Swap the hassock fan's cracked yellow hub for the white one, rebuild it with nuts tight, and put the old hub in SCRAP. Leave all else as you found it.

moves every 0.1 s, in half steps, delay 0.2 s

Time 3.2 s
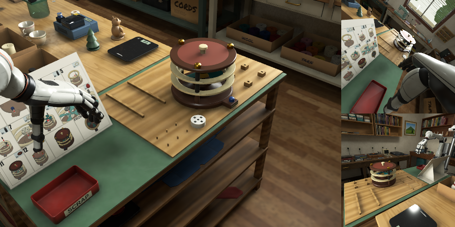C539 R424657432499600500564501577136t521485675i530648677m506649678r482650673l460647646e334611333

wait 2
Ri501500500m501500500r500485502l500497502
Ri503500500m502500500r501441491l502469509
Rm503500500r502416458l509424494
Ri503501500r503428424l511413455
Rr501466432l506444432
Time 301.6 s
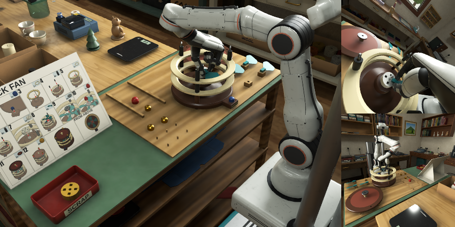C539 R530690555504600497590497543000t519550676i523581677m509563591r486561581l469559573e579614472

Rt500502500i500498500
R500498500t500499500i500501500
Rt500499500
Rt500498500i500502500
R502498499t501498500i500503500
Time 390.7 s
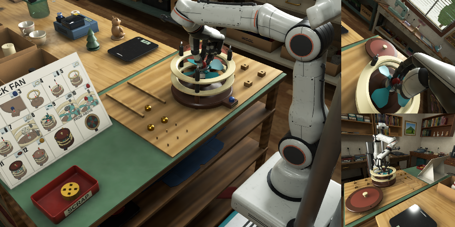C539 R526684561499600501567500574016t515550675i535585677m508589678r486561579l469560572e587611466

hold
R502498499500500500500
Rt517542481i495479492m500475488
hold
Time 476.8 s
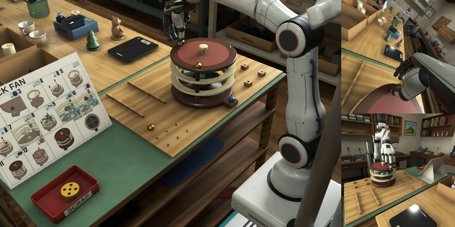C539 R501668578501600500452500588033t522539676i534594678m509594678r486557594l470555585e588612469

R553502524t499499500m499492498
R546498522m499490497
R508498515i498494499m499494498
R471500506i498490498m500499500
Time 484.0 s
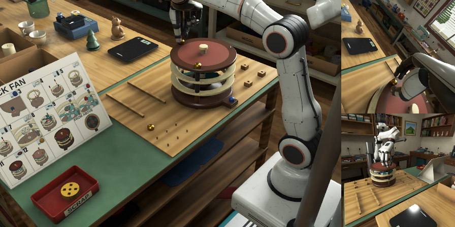C539 R505661579499600500527500596036t521538677i533595678m509595678r486557594l469556584e577615476

R476468418500492500500
R469490397500492500500
R467500392498494499500
R468510395498494499500
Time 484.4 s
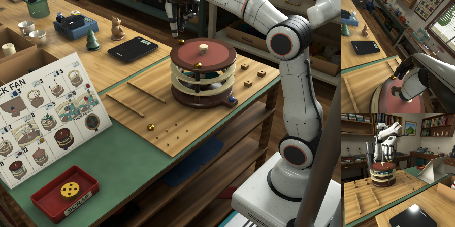C539 R500653563499600501522499597036t521538677i533595678m509595678r486557594l469556584e580613470

R467524397498494499500
R469538399498494499500
R469552406496492499500
R471562413496492501500
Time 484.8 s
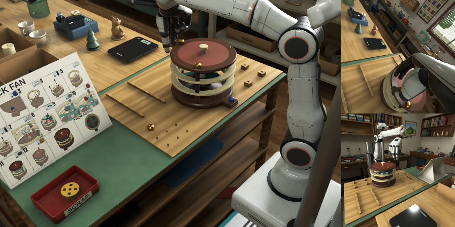C539 R492658540500600502518498598036t521538677i533595678m509595678r486557594l469556584e584611463

R474572417498492501500
R477578422498492501500
R478580431496494501500
R478584433498494499500
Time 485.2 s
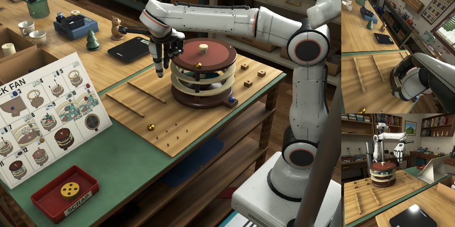C539 R486673522500600501512499599036t521538677i533595678m509595678r486557594l469556584e587611459

R478588433498494499500
R482578441498494501500
R487562452
R491544466498496501500
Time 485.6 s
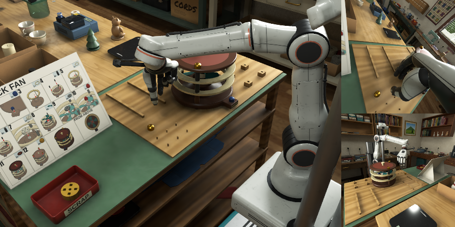C539 R481692508500600501508499600036t521538677i533595678m509595678r486557594l469556584e584611458

R495524482
R498510491
R501504496
hold
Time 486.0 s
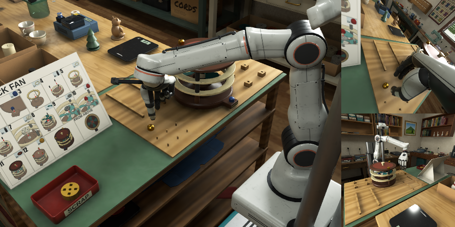C539 R479699502500600500506500600036t521538677i533595678m509595678r486557594l469556584e583611457

hold
hold
hold
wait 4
R494510498
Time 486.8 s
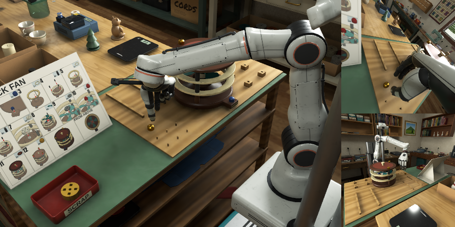C539 R479699502500600500507500600036t521538677i533595678m509595678r486557594l469556584e583611457

R487524496
R487536496
R488540497
R494542498
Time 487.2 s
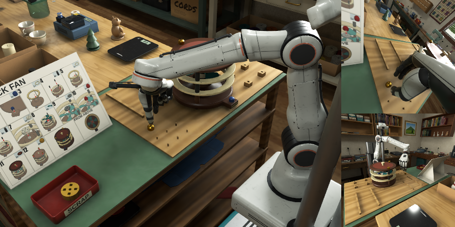C539 R477704502500600500507500600036t521538677i533595678m509595678r486557594l469556584e579612458

R500538500
R502530501
R502522501
R502512501
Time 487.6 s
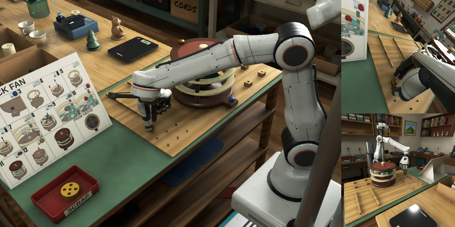C539 R476713501500600500507500600036t521538677i533595678m509595678r486557594l469556584e576613458

R504506501t500503500i500496500m500497500
R504502501t500508500i500491500m500492500
R502502501t500505500i500495500m500496500
Rt501504499i500497499m500498499r500500499l501500499
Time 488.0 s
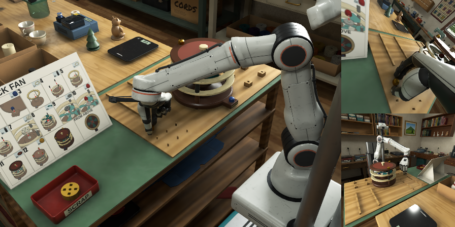C539 R476715501500600500507500600030t521541677i533591678m509592678r486557594l469556584e575613458

R502500501t501508498i500496499m500496499r500500496l501501496
Rt501510498i500495499m500495499
Rr500500496l501501496
Ri499496499r500500496l501501497
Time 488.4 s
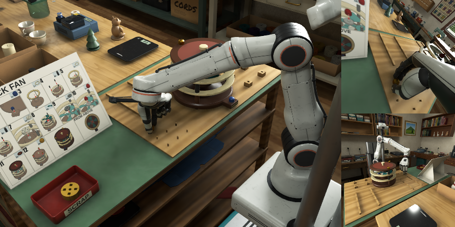C539 R476715501500600500507500600019t522547676i534587678m509588677r486557591l470557581e575613458

Rt501507498i499495498m499496498r500500496l501501497
R502496501r500501496l500501497
R502484501t501508498i499495499m500496499r500501496l500501497
R504466501500498500500t500506499i499497500m500497500r500501496l500501497
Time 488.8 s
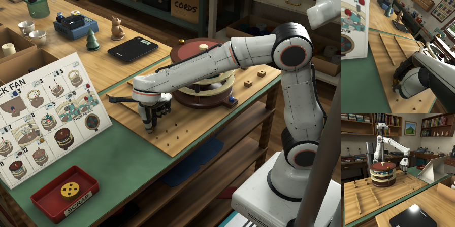C539 R476715501500600500507500600018t522548676i534586677m509587677r486557586l470558577e575613458

R512442508500492500500t500505499m500498500r500501496l500501497
R520422516500488500500i500497499l500501497
R532404526500480500500r500502498
R539400532500474500500t501507498i500496498m500497498r499502498
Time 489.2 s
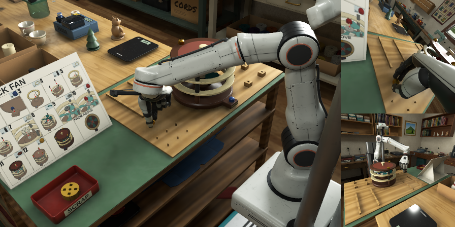C539 R478703503500600500501500600018t521547676i533586678m509587678r486558582l469559573e582612458

R544396536500470500500t501508498m500496498
R545394538500470500500i499496499r499502499
R550400542502472501500t501508498
R555408547502470501500r500501499
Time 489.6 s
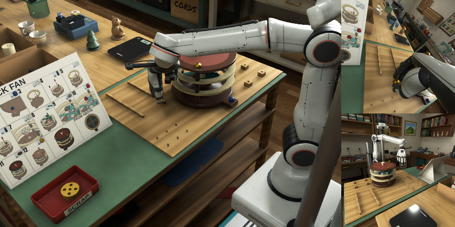C539 R487681510500600499479501598017t521548676i534586677m509587677r485560580l469560572e599610456

R565420554501468498500i499495499
R571432562502468499500
R578446568502468501500
R583460572502466501500
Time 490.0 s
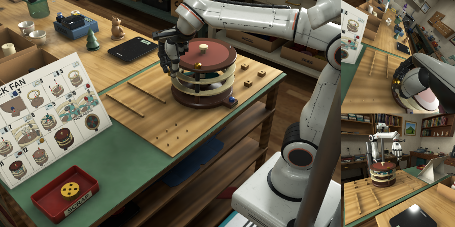C539 R500663522500600500456500590017t522548676i534586678m509587677r486561580l469560572e611611449

R585472573502466501500
R585482573502468499500
R587492575502472499500
R587500575502472499500
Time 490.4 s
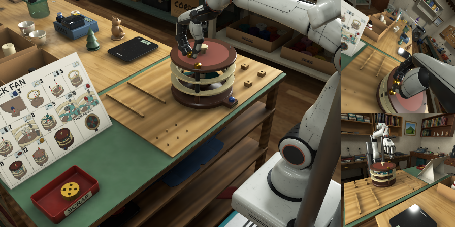C539 R518657538499600500434500575017t521548676i534586678m509587677r486561580l469560572e612612441

R588502578501470498500
R590500578501468498500
R585504574501464498500
R581506571501460496500
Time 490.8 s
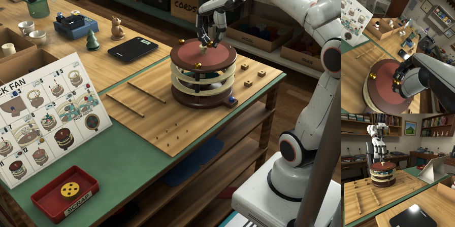C539 R537656555499600500419499558017t521548676i534586678m509587677r486561580l469560572e603611444

R571510562501470496500
R558514550499486498500
R538514534499494498500
R520514518501496498500
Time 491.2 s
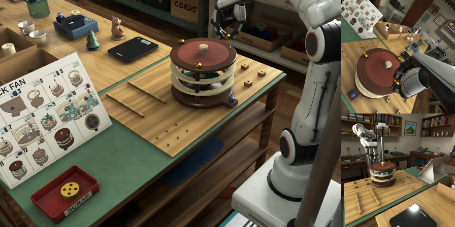C539 R553658569499600501408499539017t522548676i534586678m509587677r486561580l469560572e599610459

R505508504
R501504498
R501502498499498498500
hold
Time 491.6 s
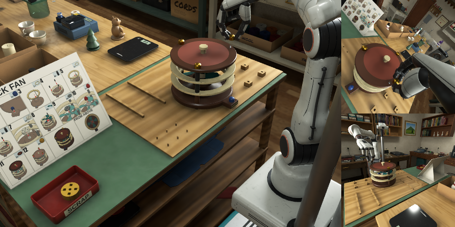C539 R556660571499600501407499537017t521548676i534586678m509587677r486561580l469560572e599610461

hold
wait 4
R501500498
R499502496
R498506493
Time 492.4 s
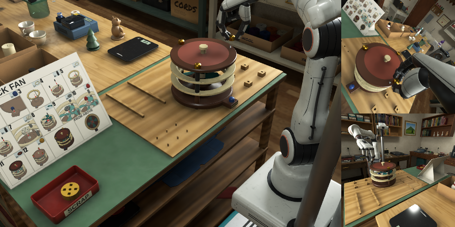C539 R556661571500600500407500537017t521548676i534586678m509587677r486561580l469560572e598610462

R498508493
R498508493
R498506491
R498506491
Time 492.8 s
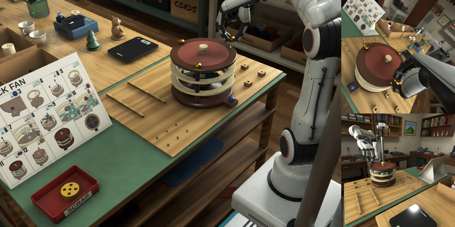C539 R556662570500600500407500537017t521548676i534586678m509587677r486561580l469560572e599610461

R498506493
R498506493
R499506496
R499506498
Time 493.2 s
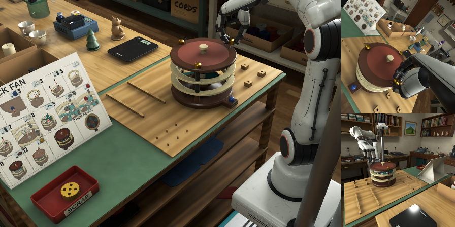C539 R555664569500600500407500537017t521548676i534586678m509587677r486561580l469560572e599610459

hold
R500504500
R499506502
R499506502
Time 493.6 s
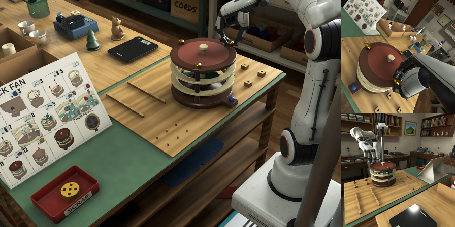C539 R555665568500600500407500537017t521548676i534586678m509587677r486561580l469560572e599610459

R500504500
R501506498
R501508498
R500508500
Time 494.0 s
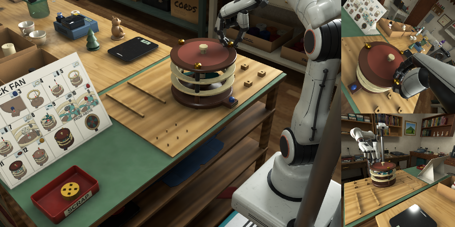C539 R555667569500600500407500537017t522548676i534586678m509587677r486561580l469560572e599610459

R500498500
hold
hold
hold
